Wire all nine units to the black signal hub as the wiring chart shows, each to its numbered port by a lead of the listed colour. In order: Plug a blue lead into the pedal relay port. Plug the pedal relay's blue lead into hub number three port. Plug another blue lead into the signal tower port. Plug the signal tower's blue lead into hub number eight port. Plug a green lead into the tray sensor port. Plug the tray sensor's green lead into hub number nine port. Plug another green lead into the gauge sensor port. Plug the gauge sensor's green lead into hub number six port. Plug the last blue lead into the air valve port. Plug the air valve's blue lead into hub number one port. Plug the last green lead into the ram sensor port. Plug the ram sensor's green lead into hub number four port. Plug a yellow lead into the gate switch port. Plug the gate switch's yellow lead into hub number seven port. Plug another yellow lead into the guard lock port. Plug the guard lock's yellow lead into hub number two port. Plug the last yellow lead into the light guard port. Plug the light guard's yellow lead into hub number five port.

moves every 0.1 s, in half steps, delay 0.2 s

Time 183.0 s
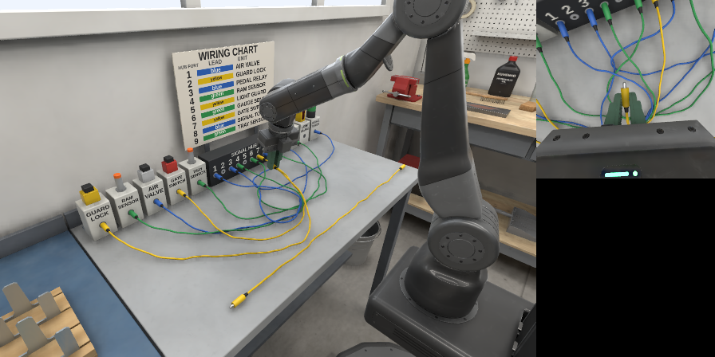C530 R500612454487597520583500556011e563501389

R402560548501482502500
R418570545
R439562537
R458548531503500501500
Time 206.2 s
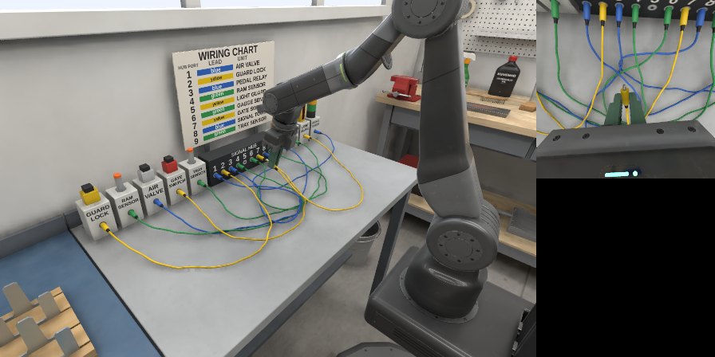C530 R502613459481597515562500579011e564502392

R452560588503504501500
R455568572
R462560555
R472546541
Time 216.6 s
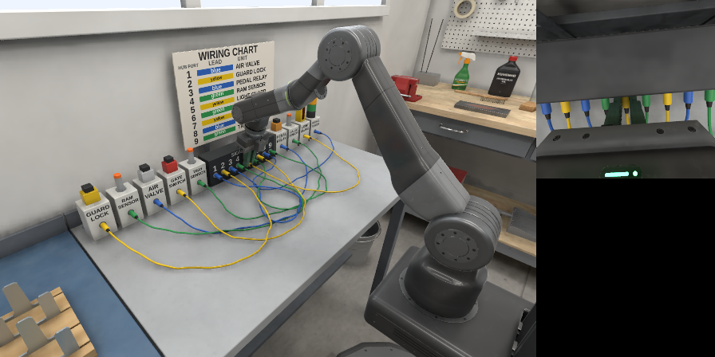C530 R482630491482597518570500572011e540525417

R502498499500500500500
hold
hold
hold
R501498497500500500510
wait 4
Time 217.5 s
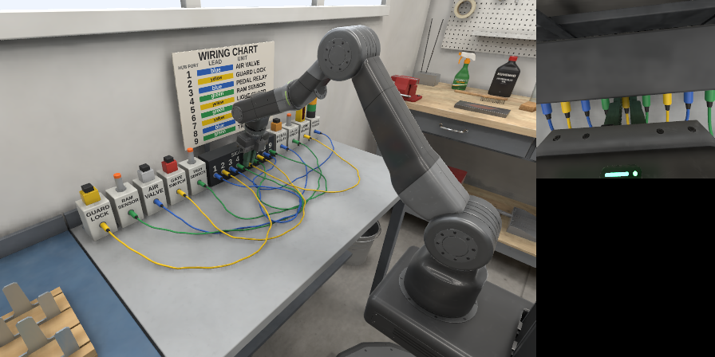C530 R482630491482597517570500571011e540525418

R502498499
R505488496
R511462490503500501500
R522432478
R535410465
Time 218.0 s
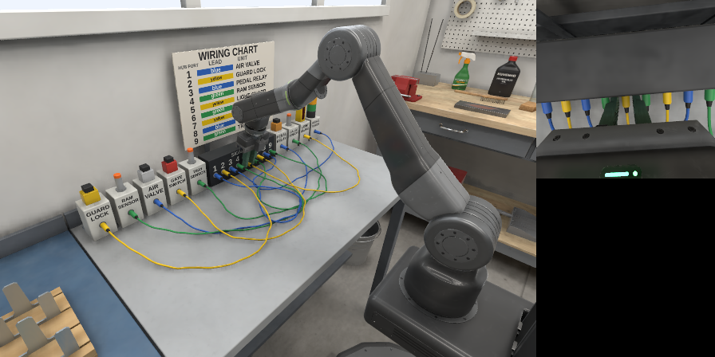C530 R482630491482597517570500571021e541524417

R548404454498500501515
R561410442
R570420432499500498530
R571428430
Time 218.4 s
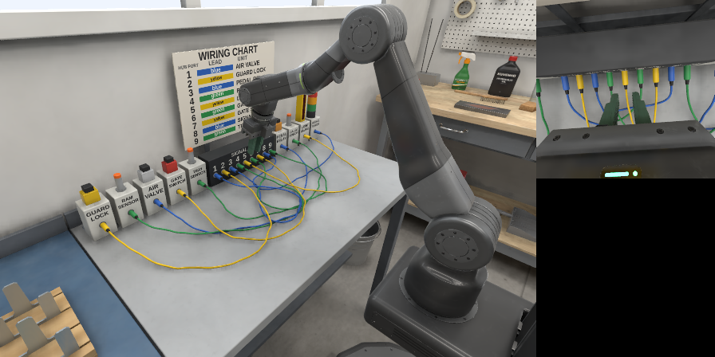C530 R489613484481596518570500571021e551513408

R566436433500500500509
R557448445
R542464461
R521484480
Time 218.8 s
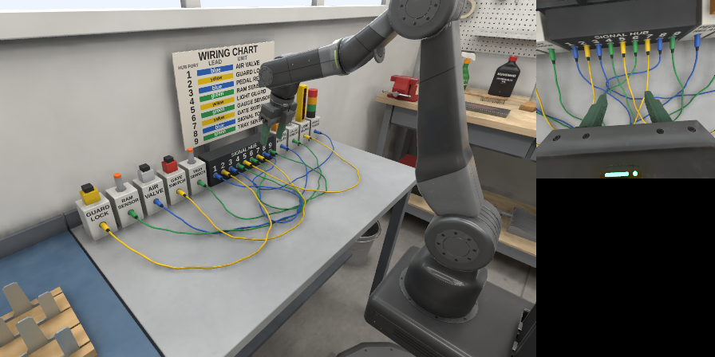C530 R502599472481596518570500572060e567501394

R506496494
hold
hold
hold
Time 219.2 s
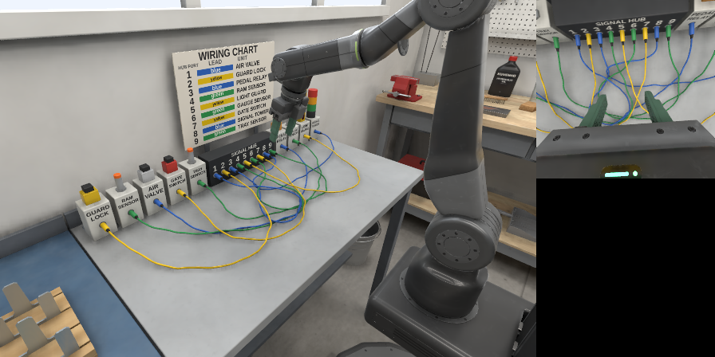C530 R509593465481596518570500572061e573498388

hold
hold
hold
hold
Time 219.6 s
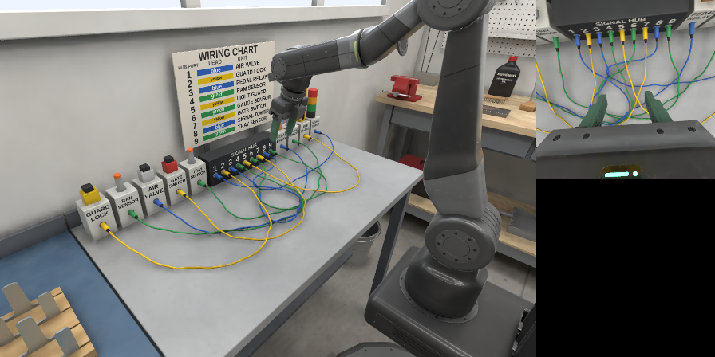C530 R509593465481597518570500572061e573498388

hold
hold
hold
hold
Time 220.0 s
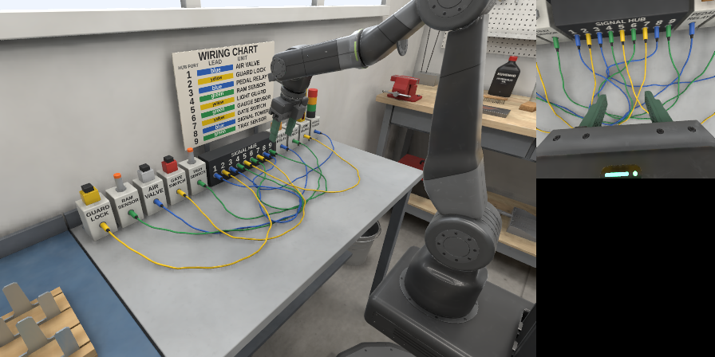C530 R509593465481597518570500571061e573498388

done
